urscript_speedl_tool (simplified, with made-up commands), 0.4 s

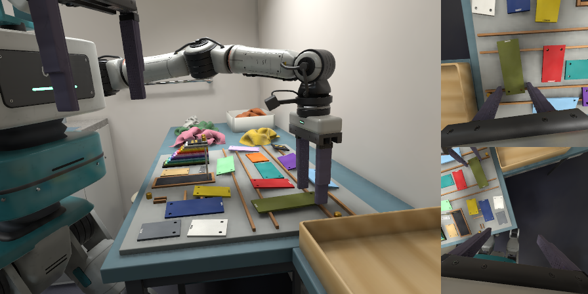R -160 17 386, 0 100 0, -32 0 -95, 128. L 181 252 541, 0 100 0, -18 0 98, 68. Base. Camera 294, -2 26 97, 100 7 0

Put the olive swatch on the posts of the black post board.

right: speedl(in_tool([0.000, 0.000, 0.000, 0.00, 0.00, 0.00]), a=5)
right: rq_move(0)
left: speedl(in_tool([-0.001, 0.001, 0.025, 0.00, 0.00, 0.00]), a=5)
left: rq_move(119)
set_base([0.000, 0.000, 0.000])
